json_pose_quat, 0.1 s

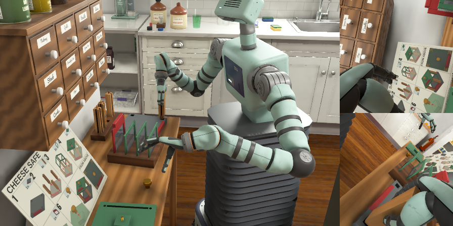R 376 -230 862, -2 0 -100, 38 92 -1, 21, tips 11 23 104, 16 57 105, 3 57 105. L 543 351 939, 69 16 -71, -64 58 -50, 81, tips 13 10 103, 18 -89 104, 3 -90 105. Base. Camera 712 1263 1583, -22 -86 -45, -97 24 0
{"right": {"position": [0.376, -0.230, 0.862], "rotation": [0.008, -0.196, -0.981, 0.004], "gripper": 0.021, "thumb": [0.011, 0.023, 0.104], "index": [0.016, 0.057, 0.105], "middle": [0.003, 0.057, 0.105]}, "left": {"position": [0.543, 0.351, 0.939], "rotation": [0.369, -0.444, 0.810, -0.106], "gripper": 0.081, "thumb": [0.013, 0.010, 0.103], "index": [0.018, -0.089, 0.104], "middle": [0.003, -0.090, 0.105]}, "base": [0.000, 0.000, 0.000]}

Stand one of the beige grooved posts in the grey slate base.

{"right": {"position": [0.376, -0.229, 0.862], "rotation": [0.011, -0.213, -0.977, 0.003], "gripper": 0.006, "thumb": [0.016, 0.062, 0.083], "index": [0.017, 0.031, 0.094], "middle": [0.004, 0.043, 0.099]}, "left": {"middle": [0.003, -0.089, 0.105]}}
